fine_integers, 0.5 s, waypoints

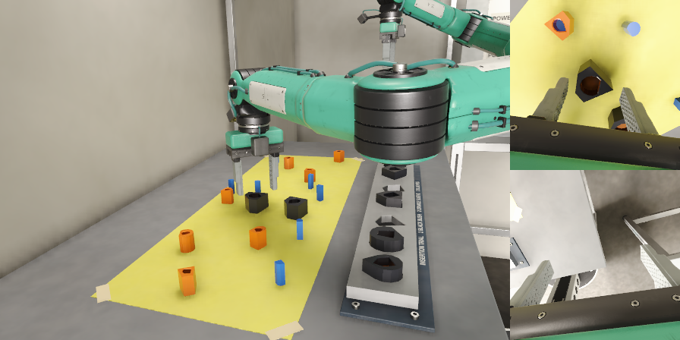R 480 -345 267, 0 0 -100, 0 -100 0, 110. L 654 314 52, 0 1 -100, -72 -70 -1, 65. Base. Camera 309 1012 326, 43 -86 -29, -90 -43 -5
48009,-34507,26668,31410,-5,-31,11000,65397,31391,5155,-28877,12222,-14,6496,0,0,0

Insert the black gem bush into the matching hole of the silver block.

47995,-34420,26697,31387,-3,-50,11000,65397,31391,2955,-28837,12285,19,2496,-13,-14,0
